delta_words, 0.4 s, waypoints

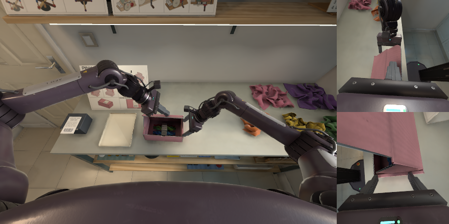R 93 622 335, -47 88 3, 8 1 100, 84. L -8 463 324, 66 75 -6, -10 0 -100, 0. Base. Head 0 54. Camera 1562, 0 81 58, 100 0 0

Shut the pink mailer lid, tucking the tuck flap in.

R right 1 down 15 near 1 tipright 1 close 1 L right 7 down 57 near 56 ccw 7 B500500500
